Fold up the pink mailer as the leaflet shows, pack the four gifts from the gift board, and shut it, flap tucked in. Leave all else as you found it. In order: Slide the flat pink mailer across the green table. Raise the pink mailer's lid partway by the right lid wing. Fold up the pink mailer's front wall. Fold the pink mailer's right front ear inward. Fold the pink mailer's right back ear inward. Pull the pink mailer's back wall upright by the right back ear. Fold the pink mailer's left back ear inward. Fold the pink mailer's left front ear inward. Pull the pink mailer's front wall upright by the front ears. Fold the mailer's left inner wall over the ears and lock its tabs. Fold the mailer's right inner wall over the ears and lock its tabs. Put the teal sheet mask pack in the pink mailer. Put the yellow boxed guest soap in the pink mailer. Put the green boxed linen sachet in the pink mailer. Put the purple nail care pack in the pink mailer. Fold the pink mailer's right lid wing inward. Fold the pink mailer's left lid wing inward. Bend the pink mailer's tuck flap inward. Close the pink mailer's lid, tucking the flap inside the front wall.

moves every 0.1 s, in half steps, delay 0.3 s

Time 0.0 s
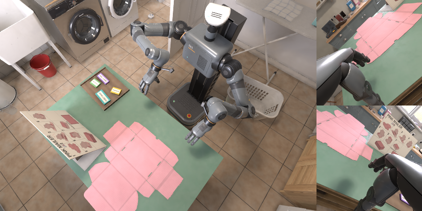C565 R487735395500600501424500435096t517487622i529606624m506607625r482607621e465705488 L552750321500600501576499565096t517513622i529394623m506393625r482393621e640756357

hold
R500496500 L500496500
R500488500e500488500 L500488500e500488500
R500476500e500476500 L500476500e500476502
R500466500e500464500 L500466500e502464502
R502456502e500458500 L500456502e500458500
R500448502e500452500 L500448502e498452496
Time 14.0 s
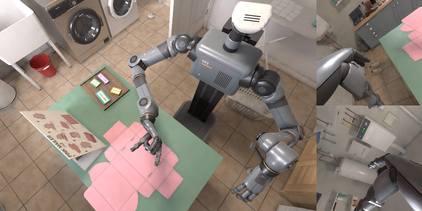C565 R475685281444526421569462439071t517487622i529605624m506544575r487540567e470707417 L588704254500600501559499581096t517513622i529394623m506393625r482393621e664709310

R407602587526564427500
R429596592524560433500
R447588592524554441500e519524517
R463580587522550447500
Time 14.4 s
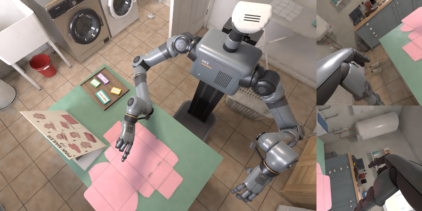C565 R448710297448576460502455411071t517487622i529605624m506544575r487540567e474713422 L588704254500600501559499581096t517513622i529394623m506393625r482393621e664709310

R477570583520546453500
R486558574521540459500
R492548566517532465500
R496538554515526473500
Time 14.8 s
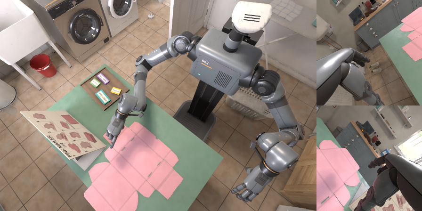C565 R439730317477597489452479415071t517487622i529605624m506544575r487540567e478718427 L588704254500600501559499581096t517513622i529394623m506393625r482393621e664709310

R499528544513522480500
R501518530510516486500
R501510518504508492500
R500504508502502496500
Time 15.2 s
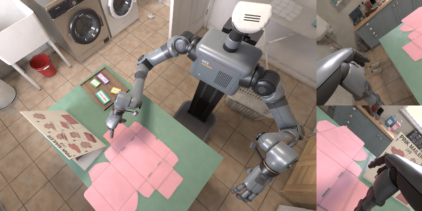C565 R438740331502600504431504428071t517487622i529605624m506544575r487540567e479719429 L588704254500600501559499581096t517513622i529394623m506393625r482393621e664709310

hold
hold
hold
R486516490t500504501i499491501 L470520493492514498500t500496501i500504501m500504500r500505500
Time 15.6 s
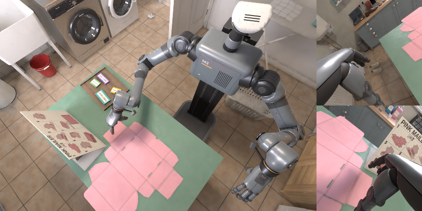C565 R438742334506600506428509431071t517487622i529605624m506544575r487540567e480720429 L588704254500600501559499581096t517513622i529394623m506393625r482393621e664709310

R469534479 L440540486486530498500t500491502i499509501m500510500r501510500
R457550469t500504501i499493501 L425550484484534497500t500496501i500503501m500502500r501506500
R451558464t500506501 L423552482482534497500t500485503i499508502m500506500r501507500
R451564464 L425550484482536499500t500495500i500504500r500503500
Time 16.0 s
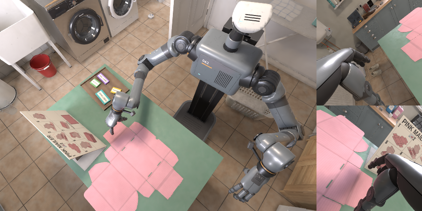C565 R434746331506600507428509431063t517491623i528597625m506544575r487540567e479720427 L580710252501600494570503572090t517507623i528401625m506399625r483400621e663710309

R453564468 L427548484482536499500i500504500r500503500
R467568475 L427548484482534499500i500500499m500503500r500501500
R481570483 L427548484482534499500t500495500i500501500m500503500
R494560492 L427550484482536499500t500483501i499509501m500507500
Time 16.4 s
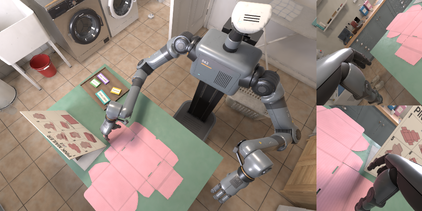C565 R424758324507600507428510431058t517496624i528596625m506544575r487540567e479719418 L565719248501599483584508553079t517500624i528405625m506403625r483404621e658711306

R502544500500500502500 L427550484482536499500t500502500i500500499m500501500
R504524502 L428550486484536501500i500498499m500499500
L429548484482534499500
L427548484482534499500
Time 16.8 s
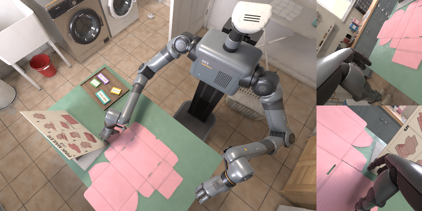C565 R422772322506600507428509431057t517496624i528596625m506544575r487540567e481721414 L547731244496595470596512525070t517494625i528409625m506407625r483404621e650713303

L427550482482536499500
L427550482482536499500
L427548484482534499500
L429548484482534499500
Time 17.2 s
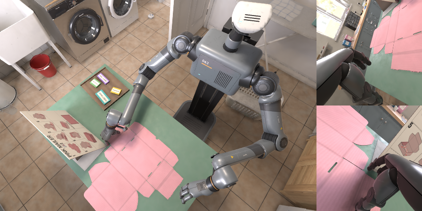C565 R422772322506600507428509431057t517496624i528596625m506544575r487540567e482721414 L534741241490591461599512501080t517502624i528405625m506405625r483404621e639713299

L429550482482536499500
L427550482484536499500
L427550482484534499500
L435560484484532499500
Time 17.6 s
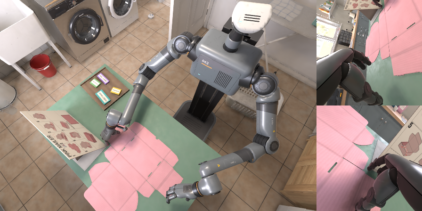C565 R422772322506600507428509431057t517496624i528596625m506544575r487540567e482721414 L518751237480586453596508474080t517502624i528405625m506405625r483404621e626711296

L446570488486528500500
L468566493492516500500
L488554498
L500532500
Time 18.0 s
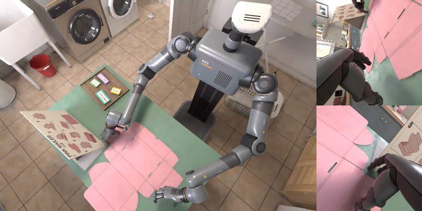C565 R422772322506600507428509431057t517496624i528596625m506544575r487540567e482721414 L504765233470581450587503451080t517502624i528405625m506405625r483404621e608708295

hold
L500500500498500500500
hold
L500500500
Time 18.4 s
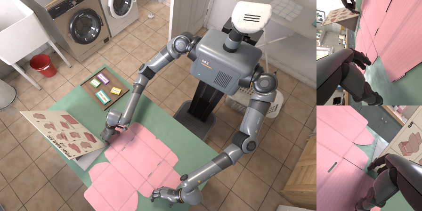C565 R422772322506600507428509431057t517496624i528596625m506544575r487540567e482721414 L502772233469581450586502449080t517502624i528405625m506405625r483404621e602709297

R500502500 L500502500
R502510498 L500516504
R502516496 L500530506
R500514496 L500526506
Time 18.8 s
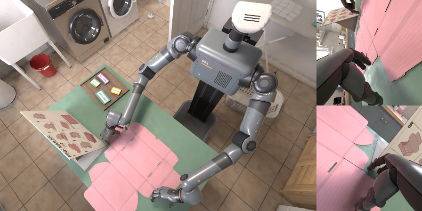C565 R422772322506600507428509431057t517496624i528596625m506544575r487540567e482721414 L502773233469580449586502449080t517502624i528405625m506405625r483404621e602709297

R500508498 L500512502
R500504500 L500506500
R502502502 L502506502
R508504504 L502506514
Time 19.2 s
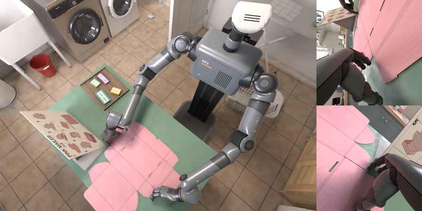C565 R422775321506600507428509431057t517496624i528596625m506544575r487540567e482722413 L502777234469580449586502449080t517502624i528405625m506405625r483404621e601710299

R512506506 L505508526
R514506510 L511510526
R517506515 L515510522
R521506523 L523510525
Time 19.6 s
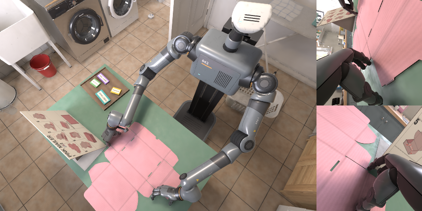C565 R424776322506600506428509431058t517496624i528597625m506544575r487540567e483723414 L502778237468580449586502449080t517502624i528405625m506405625r483404621e603712299

R527504531i500497501 L531510531
R535504541i500496501 L537510539
R542506549 L544510547
R542506551i500495501 L546508549
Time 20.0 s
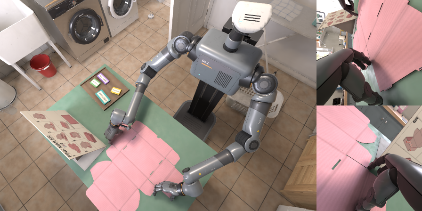C565 R429776327505600506428508431059t517496624i528599625m506544575r487540567e485725420 L507778243468580449586503450080t517502624i528404624m506405625r483404621e612716300

R542504549i500494501 L546510549i500502501
R542504549 L544510547
R542506549502502498500 L544510547
R542506549 L546510547
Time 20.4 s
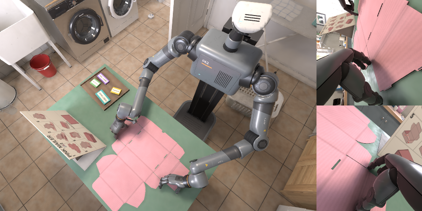C565 R438776337505600506428508431058t517496624i528596625m506544575r487540567e489728433 L516778253467580449586503450081t517502624i528404625m506405625r483404621e626721303

R544506549 L546510547i500503500
R542506549 L546510547
R542506549 L546510547
R542506549 L546510547
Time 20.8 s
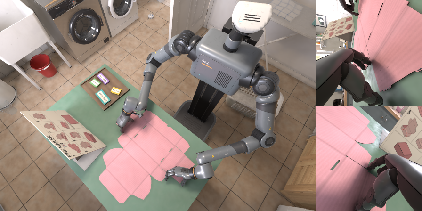C565 R447776347505600505428507431057t517496624i528596625m506544575r487540567e494729444 L525778263467580449586504450080t517502624i528405625m506405625r483404621e638723308

R544506549 L544510547
R544506551 L544510547
R542506549 L544508547
R537506545 L541508543500502494500
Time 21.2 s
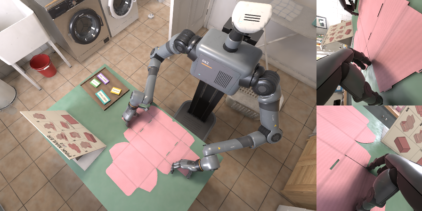C565 R455776356505600505428507431057t517496624i528596625m506544575r487540567e501728455 L533778271467580449586504450080t517502624i528406625m506405625r483404621e649725314

R533506539i500496500 L535510537
R525506527 L527510525
R517506517 L519510517
R508504510 L510508508i500500501
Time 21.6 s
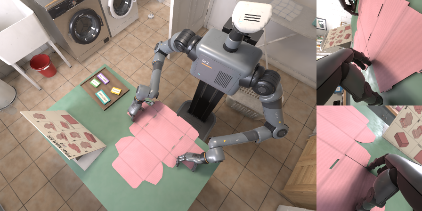C565 R463776365505600505428507431057t517496624i528596625m506544575r487540567e507726465 L541778280467580449586503449080t517502624i528406625m506405625r483404621e658724320

hold
R500504502502500500500
Ri500497501
Li500500499
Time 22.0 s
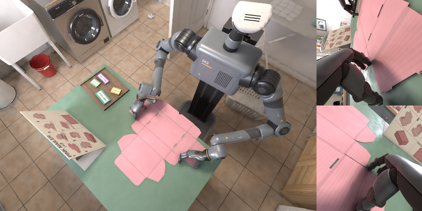C565 R465776367506600506428508431057t517496624i528595625m506544575r487540567e509725467 L543778283467580449586503449080t517502624i528406625m506405625r483404621e660724321

R500502500 L502508500i500499499
R496490500 L502494496
R492472498 L502476494
R492450494i500501500 L498452490
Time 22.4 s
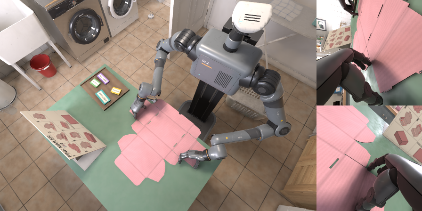C565 R465776367505600506428508431057t517496624i528595625m506544575r487540567e509725467 L543778283468580449586503449080t517502624i528406625m506405625r483404621e660724321

R494442494i500503500 L494444492
R496462496 L496462496
hold
L500498500
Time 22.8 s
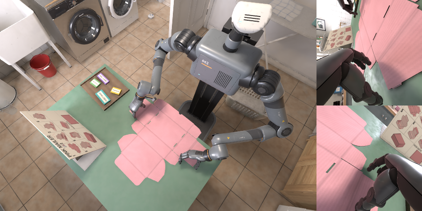C565 R464767367505600506428508431057t517496624i528594625m506544575r487540567e506724466 L543769281469580449586502449080t517502624i528405625m506405625r483404621e661721318

R500500500
B499500500
B490500500
B475500500
B462500499
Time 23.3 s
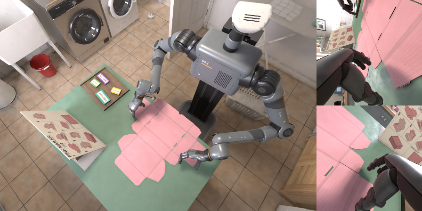C565 R464765366505600506428508431057t517496624i528596625m506544575r487540567e506724466 L542767281469580449586502449080t517502624i528405625m506405625r483404621e661720318

B457500499
B462500499
B476500499
hold
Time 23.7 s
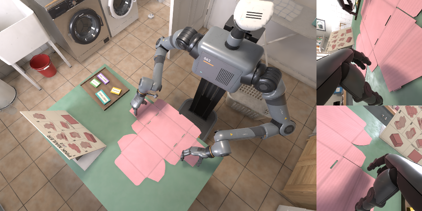C565 R470766376506600507428509431057t517496624i528596625m506544575r487540567e514724478 L549768290469581450586502449080t517502624i528405625m506405625r483404621e669720329

hold
hold
hold
hold
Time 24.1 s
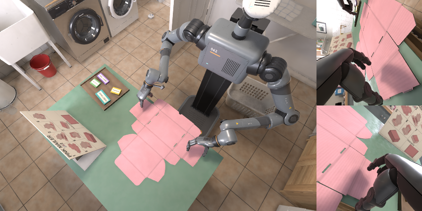C565 R476765384505600506428508431057t517496624i528596625m506544575r487540567e518724483 L555767298468580449586502449080t517502624i528405625m506405625r483404621e673720334

hold
hold
hold
R494488496t500505500i500497500 L498488494
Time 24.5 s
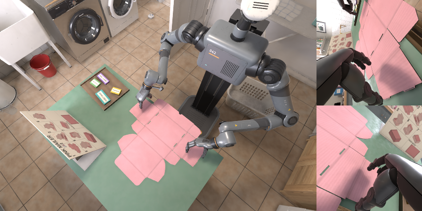C565 R476765383505600506428508431057t517496624i528596625m506544575r487540567e518724483 L554767298468580449586502449080t517502624i528405625m506405625r483404621e673720334

R490470496t500509498i500491496 L500472498
R483456485t500511492i499490493 L507466524
R477452469t500512487i499490489 L512470552
R464464445500494498500t500511487i500491489 L507488578498502496500
